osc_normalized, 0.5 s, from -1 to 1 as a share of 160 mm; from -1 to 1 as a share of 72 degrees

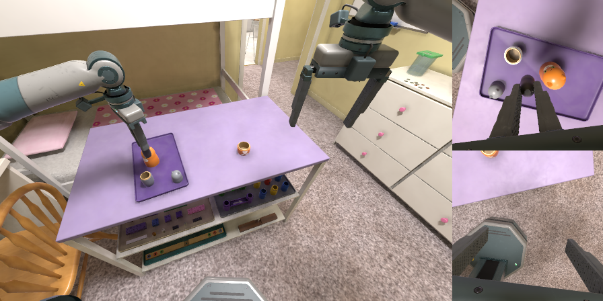R 495 -225 1093, 0 0 -100, 0 -100 0, 128. L 562 309 928, 0 0 -100, 67 74 1, 20. Base. Camera 136 3 1357, 69 2 -73, 3 -100 0

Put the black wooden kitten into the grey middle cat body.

[0.000, 0.000, 0.000, 0.000, 0.000, 0.000, -1.00, -0.238, 0.054, -0.193, -0.001, -0.003, 0.598, 0.99, 0.000, 0.000, 0.000]
